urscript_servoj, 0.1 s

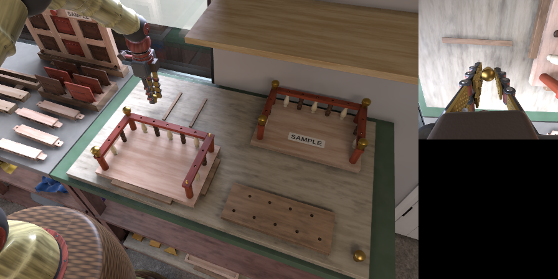R joints 9 34 29 72 -1 45 91, 695 -106 886, 0 -1 -100, -99 17 0, 25. Torso joints 252. Camera -93 -439 1623, 62 11 -77, 11 -99 -5
servoj([0.1554, 0.5992, 0.5064, 1.2501, -0.0109, 0.7770, 1.5915])
rq_move(208)
set_torso([0.252])

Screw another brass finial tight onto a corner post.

servoj([0.1892, 0.5470, 0.5227, 1.3005, -0.0286, 0.7616, 1.4054])
rq_move(227)
